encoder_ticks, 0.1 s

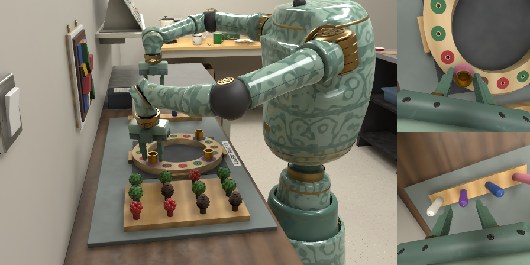R joints 105 61 -106 94 -116 95 99, 503 -374 136, 0 0 -100, -100 8 0, 48. L joints 82 22 -88 77 113 -91 -29, 534 75 58, -7 -19 -98, -94 34 0, 40. Torso joints 307. Base. Camera 564 1165 557, -14 -92 -36, -99 16 0
3242,2743,837,3120,728,3125,3171,48,2986,2299,1048,2919,3336,1012,1713,40,307,0,0,2048

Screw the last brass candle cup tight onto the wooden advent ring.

3242,2743,837,3120,728,3125,3172,48,2987,2300,1046,2922,3332,1018,1735,40,307,0,0,2048
